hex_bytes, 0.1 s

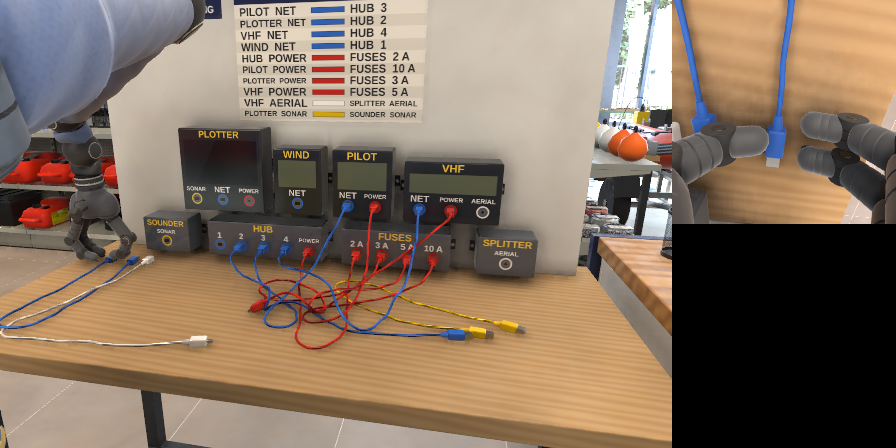R -551 402 1101, 2 100 9, -99 1 15, 23, tips 0 -24 158, 15 22 160, -15 22 160. Base. Camera 413, 0 28 96, 100 0 0

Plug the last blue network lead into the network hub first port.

8087F3813800800800D8C800800800800800800800800800800800800
